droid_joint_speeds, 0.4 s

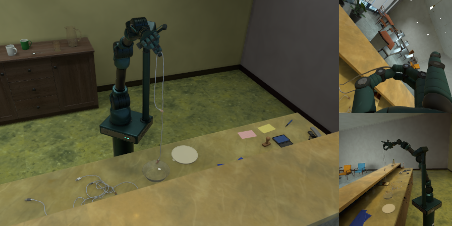R joints -48 9 45 0 48 34, 430 464 819, 65 73 -21, 53 -24 81, 0, tips 0 -11 128, 35 85 142, 12 0 130, -12 1 131, -35 87 141. Camera 1655 962 1399, -77 -27 -57, -36 93 5

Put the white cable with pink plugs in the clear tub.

[0.03, -0.06, 0.37, 0.00, 0.17, -0.04, 1.00, 0.000, 0.000, 0.000, 0.000, 0.000, 0.000, 0.000, 0.000, 0.000, 0.000, 0.000, 0.000, 0.000, 0.000, 0.000]
